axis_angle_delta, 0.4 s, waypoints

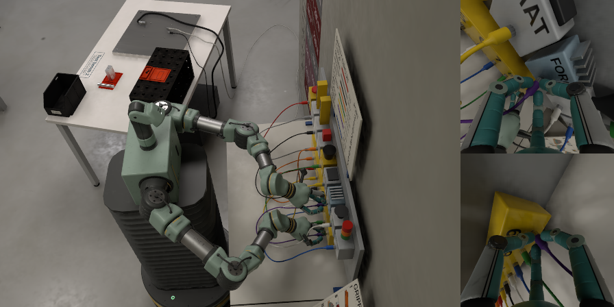R 650 -219 874, 77 6 -64, -64 7 -77, 15, tips 0 -13 144, 15 6 144, -15 6 144. L 650 -178 1038, 76 0 -65, 65 0 76, 15, tips 0 12 144, 15 -7 144, -15 -7 145. Base. Camera 446 -1101 2553, -7 62 -78, 99 -2 -11

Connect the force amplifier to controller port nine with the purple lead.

right position: -1.8 0.1 -0.6; rotation: 0.01 -0.99 -0.10 8.9; gripper: 1.5; thumb: 0.0 -0.1 0.0; index: 0.0 0.0 0.0; middle: 0.0 0.0 0.0
left position: -1.7 0.0 -0.5; rotation: 0.01 -1.00 0.00 9.4; gripper: 1.8; thumb: 0.0 0.5 0.1; index: 0.2 -0.1 0.0; middle: -0.1 -0.1 0.0
base: 0.0 0.0 0.0
